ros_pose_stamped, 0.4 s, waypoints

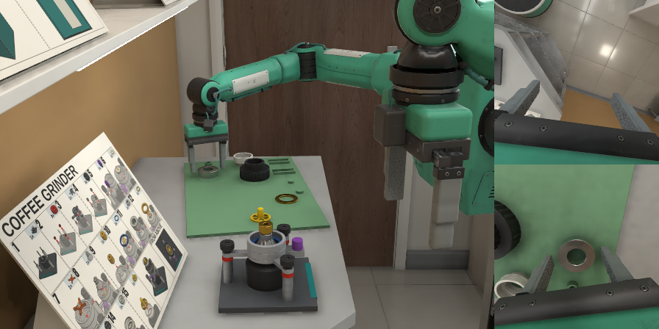R 594 -419 915, 0 -1 -100, 98 20 0, 73. L 430 558 1201, 0 0 -100, 0 100 0, 110. Camera 674 1087 1457, -12 -93 -34, -99 13 -3
right_pose: {position: {x: 0.5938, y: -0.4191, z: 0.9152}, orientation: {x: 0.632, y: 0.775, z: -0.004, w: 0.004}}
right_gripper: {position: 0.0733}
left_pose: {position: {x: 0.4301, y: 0.5578, z: 1.2014}, orientation: {x: 0.000, y: 1.000, z: 0.002, w: 0.000}}
left_gripper: {position: 0.1100}

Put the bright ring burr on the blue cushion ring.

right_pose: {position: {x: 0.5941, y: -0.4188, z: 0.9119}, orientation: {x: 0.630, y: 0.776, z: -0.004, w: 0.003}}
left_pose: {position: {x: 0.4300, y: 0.5579, z: 1.2013}, orientation: {x: 0.000, y: 1.000, z: 0.002, w: 0.000}}
